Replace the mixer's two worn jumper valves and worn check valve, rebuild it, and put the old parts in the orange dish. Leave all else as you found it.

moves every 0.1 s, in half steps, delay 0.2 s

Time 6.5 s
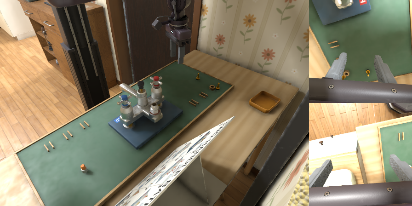C541 R363581328500600500578500562110e329473385 L518601426500600500460500592052e541494486

R500502506501502498500
R502506507501504496500
R503510510500504494500e485524499
R507514511501506492500e480532502
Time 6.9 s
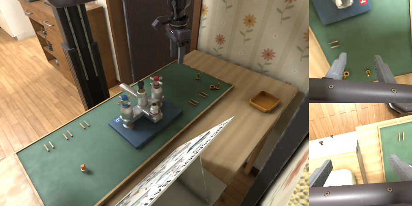C541 R363581329501600501579499562110e329474385 L519601426500600500460500592052e541494486

R510520514503506491500e481536500
R516526516504506489500e482542498
R526530517505506487500e480548497
R536532519505506485500e483554494
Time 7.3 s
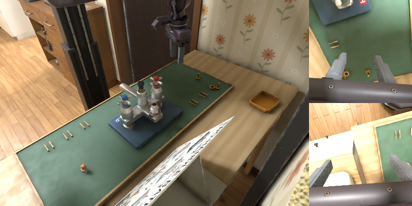C541 R364584330506600502581495559110e325479386 L518601426500600500460500592052e541494486

R546534520506506483500e486560493
R558536522506504483500e489566490
R570536524508500484500e495570483
R580532526508496484500e506570477
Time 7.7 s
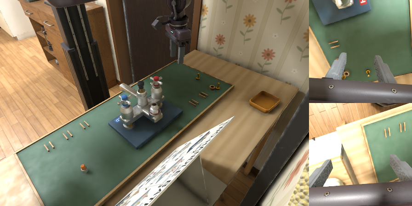C541 R372593334518598506582481554110e321490385 L518601426500600500460500592052e541494486

R592528528508492484500e516568472
R602522529506490483500
R608516529505488485500e534560463 Le499504497
R612508531504484489500e544554458
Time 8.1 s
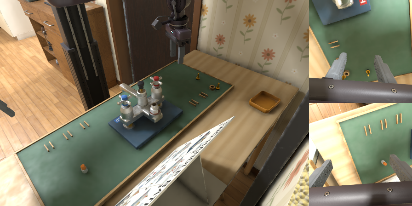C541 R390600339531594513577468554110e322504381 L518601426500600500460500592052e541494486

R616500532501478490500e557548452
R606498541500472494500e560536455
R597496549497466497500e570524452
R588492550493462502500e576510452
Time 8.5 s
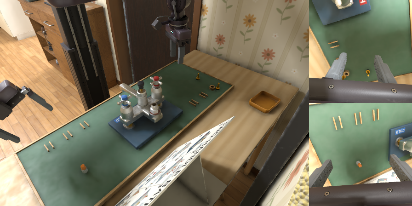C541 R415603345537591520566459562110e331516372 L518601426500600500460500592052e541494486

R575486545490460505500e579500456
R563484537487460506500e577490461
R551484531487464508500e578476464
R541482521484466509500e574468471
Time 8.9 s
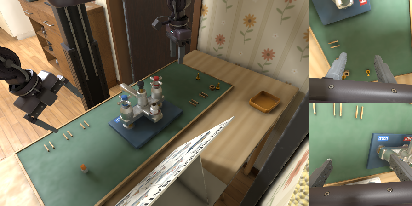C541 R435602355530592526546463580110e347519362 L519601426500600500460500592052e541494486

R532480511481468510500e572468476
R521480505481470512500e565466485
R515480499481474510500e558460486
R511480493481478510500e550460490
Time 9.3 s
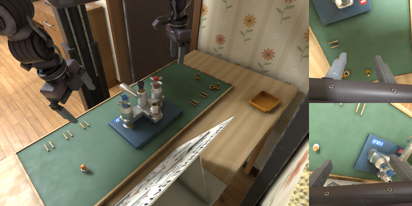C541 R445598359516596521524476594110e362512356 L519601426500600500460500592052e541494486

R506480489481480510500e546464495
R504482489484484509500e537466498
R501486490487488508500e530474500
R498488493489492507500e525482500
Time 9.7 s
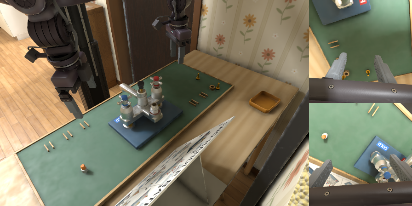C541 R447594358505600508508491599110e373503354 L519601426500600500460500592052e541494486

R499490496492494504500e519486500
R499494497
hold
hold
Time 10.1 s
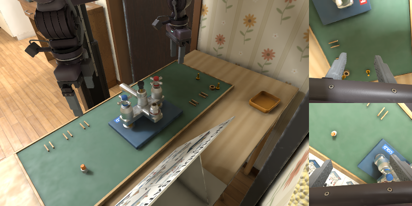C541 R448591355500600500501500600110e377499354 L519601426500600500460500592052e541494486

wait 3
R497498503
hold
hold
R517502519500500500460e529486502
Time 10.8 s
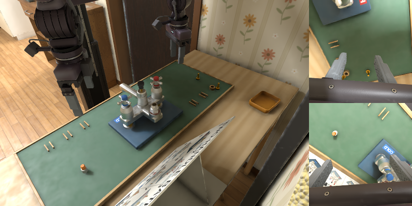C541 R448591355500600500501500600110e377499354 L519601426500600500460500592052e541494486

R539508535500500500460e558486503
R553512548499500502460e571500504
R561518555e576508507
R561520555500498500460
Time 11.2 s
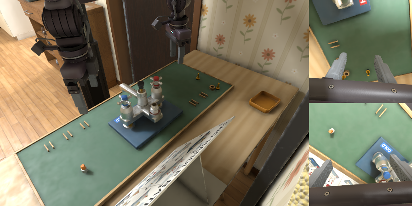C541 R452592359500600500501500600110e383496355 L518601426500600500460500592052e541494486

R554522551500498500471
R545522541
R533524533
R522524521
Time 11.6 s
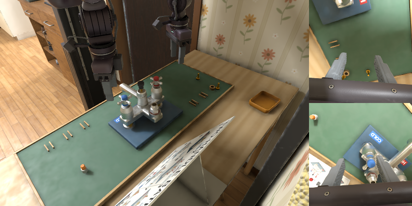C541 R465597370499600500500500600053e399499357 L519601426500600500460500592052e541495487

R511524512
R502514505
hold
R497498501
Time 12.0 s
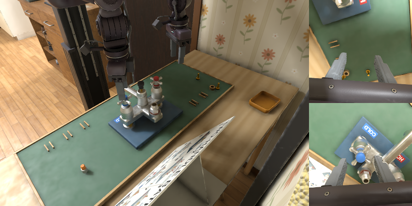C541 R471602375499600500500500600052e406503359 L519601426500600500460500592052e541495487

hold
hold
hold
R496498499
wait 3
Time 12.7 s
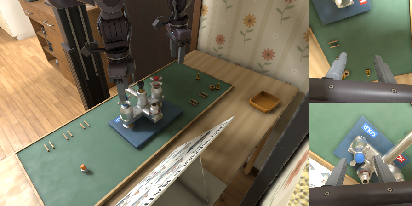C541 R471603375499600500500500600052e406504359 L519601426500600500460500592052e541495487

R496518501
R496536501500498500500
R498538499
R498530499501498498460
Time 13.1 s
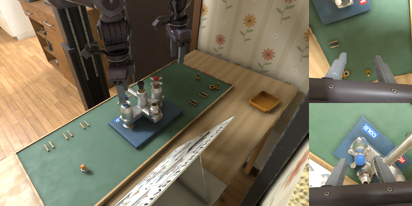C541 R471605375499600500500500600052e406504359 L519601426500600500460500592052e541495487

R496520501499500497460
R497510501498500499460
R497502501500500500500
R497498501500500500460
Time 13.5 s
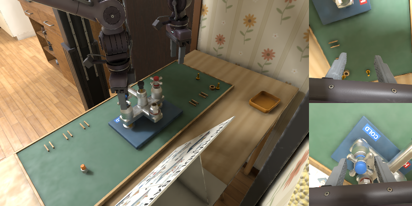C541 R471612375500600500499500600052e407508359 L519601426500600500460500592052e541495487

R497498501500500500468
Re508494503
hold
hold
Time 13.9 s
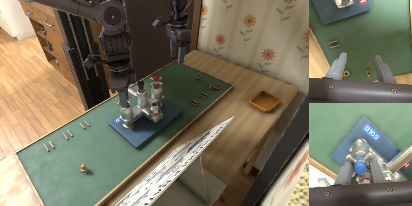C541 R471612375500600500499500600030e407509359 L519601426500600500460500592052e541495487

hold
hold
R496474501 L486494486500484500500
R492454497 L472492471500466500500
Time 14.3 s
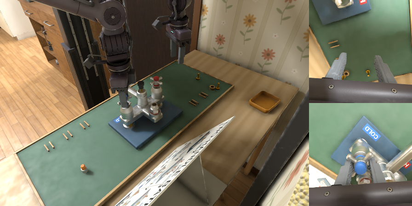C541 R471612375500600500499500600030e408508359 L519601426500600500460500592052e541494486

R472456482 L461490459500456500500
R451478464500498500500 L454490450500450500500
R435508450 L451492447500446500500
R428534445500498500500e441508486 L453494447500442500500
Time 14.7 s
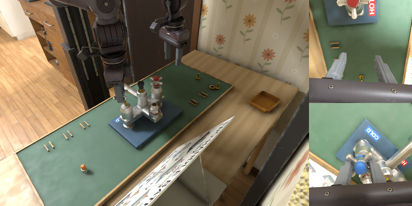C541 R469605373500600500499500600030e404504358 L514600420500600500441500581052e540495480

R428550445500496500500e448514490 L459498454500440500500
R433556449500496500500e454520492 L463502460500442500500
R437558455500496500500e461524495 L469506468500444500500
R442558459e469526498 L475510474498448499500
